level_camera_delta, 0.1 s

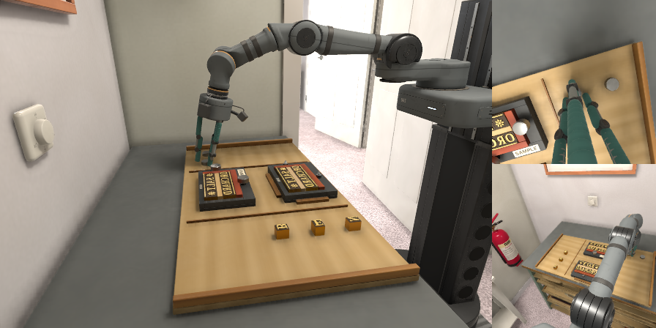R -137 348 936, -23 97 -2, -56 -12 82, 37. Base. Camera 1182, -1 37 93, 100 3 0

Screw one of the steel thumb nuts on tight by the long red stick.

R500500500500500500484
